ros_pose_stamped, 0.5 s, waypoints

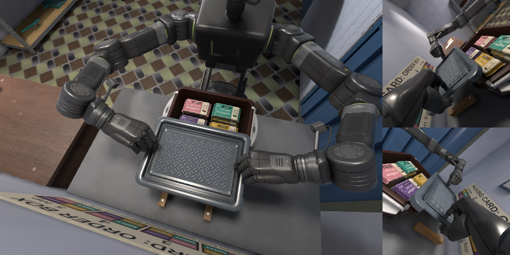R 660 -145 180, 21 32 -92, 0 94 33, 7, tips 16 33 124, 16 65 125, 7 45 63, -10 43 56, -22 41 51. L 658 136 180, 20 -32 -93, 0 95 -33, 6, tips 16 -34 124, 16 -65 125, 6 -45 63, -10 -43 56, -22 -42 51. Base. Camera 782 39 666, -40 -15 -90, -27 96 -4
right_pose: {position: {x: 0.6596, y: -0.1453, z: 0.1800}, orientation: {x: 0.017, y: 0.980, z: 0.166, w: 0.104}}
right_gripper: {position: 0.0068}
right_thumb: {thumb_x: 0.0160, thumb_y: 0.0332, thumb_z: 0.1237}
right_index: {index_x: 0.0158, index_y: 0.0648, index_z: 0.1253}
right_middle: {middle_x: 0.0067, middle_y: 0.0454, middle_z: 0.0628}
right_ring: {ring_x: -0.0102, ring_y: 0.0426, ring_z: 0.0560}
right_little: {little_x: -0.0217, little_y: 0.0414, little_z: 0.0514}
left_pose: {position: {x: 0.6581, y: 0.1357, z: 0.1802}, orientation: {x: -0.016, y: 0.981, z: -0.164, w: 0.097}}
left_gripper: {position: 0.0064}
left_thumb: {thumb_x: 0.0162, thumb_y: -0.0338, thumb_z: 0.1235}
left_index: {index_x: 0.0158, index_y: -0.0653, index_z: 0.1247}
left_middle: {middle_x: 0.0063, middle_y: -0.0451, middle_z: 0.0631}
left_ring: {ring_x: -0.0101, ring_y: -0.0434, ring_z: 0.0556}
left_little: {little_x: -0.0220, little_y: -0.0419, little_z: 0.0507}
base: {forward: 0.0000, left: 0.0000, turn_left: 0.000}

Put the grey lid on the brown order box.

right_pose: {position: {x: 0.5295, y: -0.1404, z: 0.1738}, orientation: {x: 0.017, y: 0.981, z: 0.166, w: 0.101}}
right_gripper: {position: 0.0000}
right_thumb: {thumb_x: 0.0163, thumb_y: 0.0523, thumb_z: 0.1167}
right_index: {index_x: 0.0190, index_y: 0.0429, index_z: 0.1173}
right_middle: {middle_x: 0.0067, middle_y: 0.0454, middle_z: 0.0627}
right_ring: {ring_x: -0.0105, ring_y: 0.0420, ring_z: 0.0561}
right_little: {little_x: -0.0213, little_y: 0.0414, little_z: 0.0515}
left_pose: {position: {x: 0.5289, y: 0.1422, z: 0.1732}, orientation: {x: -0.015, y: 0.982, z: -0.163, w: 0.094}}
left_gripper: {position: 0.0000}
left_thumb: {thumb_x: 0.0167, thumb_y: -0.0516, thumb_z: 0.1165}
left_index: {index_x: 0.0185, index_y: -0.0464, index_z: 0.1185}
left_middle: {middle_x: 0.0063, middle_y: -0.0443, middle_z: 0.0637}
left_ring: {ring_x: -0.0103, ring_y: -0.0437, ring_z: 0.0554}
left_little: {little_x: -0.0213, little_y: -0.0410, little_z: 0.0513}
base: {forward: 0.0000, left: 0.0001, turn_left: 0.000}
